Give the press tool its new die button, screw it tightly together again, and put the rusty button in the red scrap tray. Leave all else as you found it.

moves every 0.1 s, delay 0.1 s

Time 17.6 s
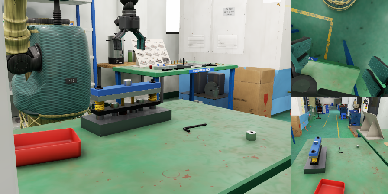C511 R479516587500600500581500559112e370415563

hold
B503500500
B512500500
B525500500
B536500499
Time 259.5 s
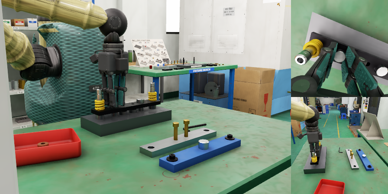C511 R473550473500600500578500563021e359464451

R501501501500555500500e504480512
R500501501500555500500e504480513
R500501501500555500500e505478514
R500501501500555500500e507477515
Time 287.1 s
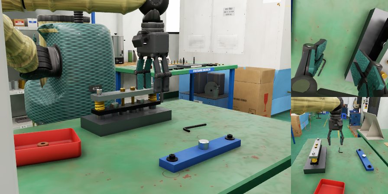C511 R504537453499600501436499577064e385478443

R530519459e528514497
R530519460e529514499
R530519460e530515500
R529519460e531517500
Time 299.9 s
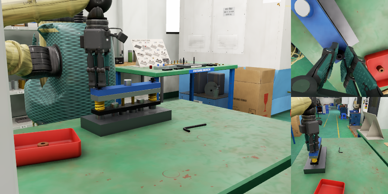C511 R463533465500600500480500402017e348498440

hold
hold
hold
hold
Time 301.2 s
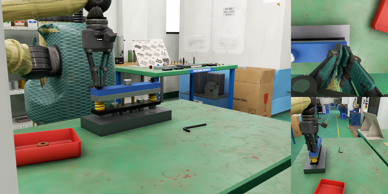C511 R463533465500600500404500472003e346493442

R500501501500552500500e498490504
R500501501500553500500
R500501501500553500500e499490504
R500501501500552500500
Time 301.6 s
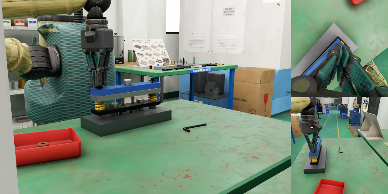C511 R463533465501600500412501548003e345488444

R500501501500552500500e499490504
R500501501500553500500
R500501501501553500500e499489505
R500501501501552500500
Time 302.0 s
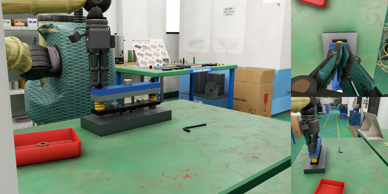C511 R463533465500600499472501596003e344483446

R500501501500552500500e499489505
R500501501500552500500
R500501501500552500500e499489505
R500501501500553500500
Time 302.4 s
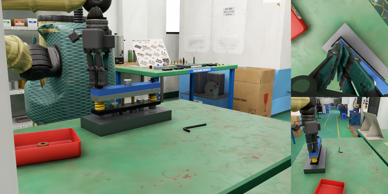C511 R463533465500600500548500588003e344478448

R500501501500553500500e499488506
R500501501500552500500
R500501501500552500500e499487506
R500501501500552500500
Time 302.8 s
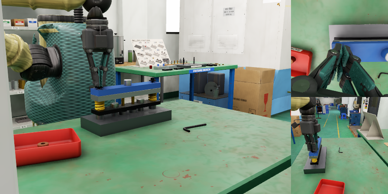C511 R463533465500600500596500528003e344472451

R500501501500552500500e499486507
R500501501500552500500
R500501501500552499500e500486509
R500501501500537500500
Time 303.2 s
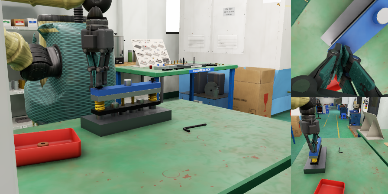C511 R463533465500600500588500453003e344465454

R500501501500516500500
hold
hold
R500500501500498500511
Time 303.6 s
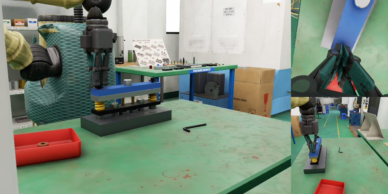C511 R463533465500600500567500426003e344462456

R500500501500493500500
R500499501500475500500e499510494
R501499500500456500500
R500499499501448500500e500518490
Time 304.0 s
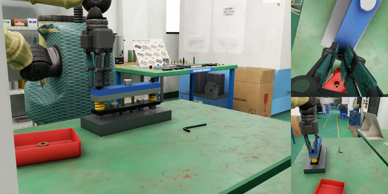C511 R463533465500600499579499438017e344464455

R501499500500447500500
R500500500500448500500e501516492
R500500501500448501500
R500500500500448501500e501515492
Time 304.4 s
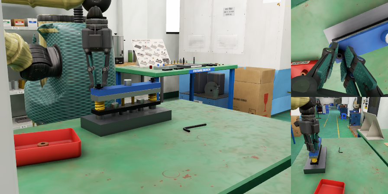C511 R463533465500600500599500511017e343471452

R501500500500448500500
R501500500500448500500e501514493
R500500501500448500500
R500500501500448500500e501513494
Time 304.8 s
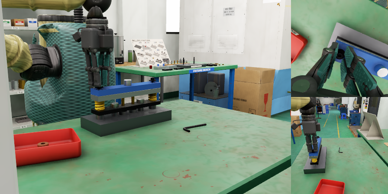C511 R463533465500600500563500578017e344477449

R500500501500448500500e502515493
R501500500500448500500
R501501500500448500500e502512495
R500500501500448500500
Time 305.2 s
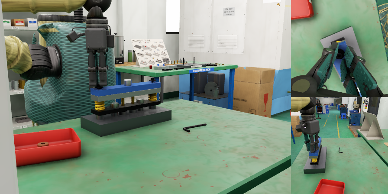C511 R463533465500600500490500599017e344482446

R500500501500448500500e502513495
R500499500500448500500
R500500500500448500500e502513495
R501500500500448500500
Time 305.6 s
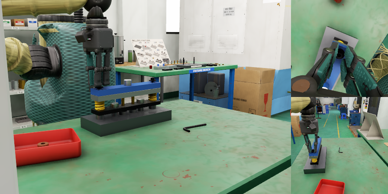C511 R463533465500600500423500564017e345487444

R501501500499448500500e503511496
R500500501499448500500
R500499501500448500500e502512496
R500500501500448500500
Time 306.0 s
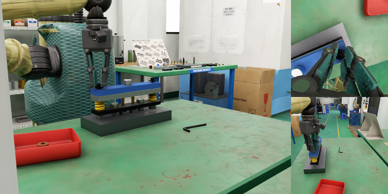C511 R463533465500600500400500491017e346492442

R501501500500448500500e503511496
R501501500500448501500
R500501501500448501500e504511496
R500501501500449500500
